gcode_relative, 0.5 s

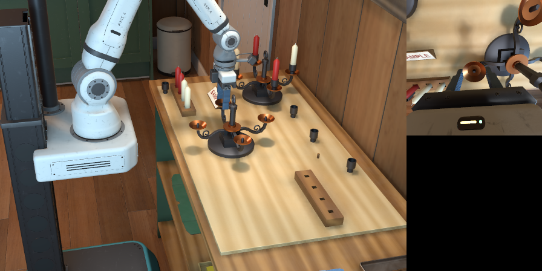R 474 63 117, 0 0 -100, 0 -100 0, 53. Base. Camera -6 -1535 998, 22 83 -52, 97 -24 3

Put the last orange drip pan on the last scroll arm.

G91 G1 X-0.3 Y-0.1 Z-6.9 A0.0 B0.0 C0.0 S47.0
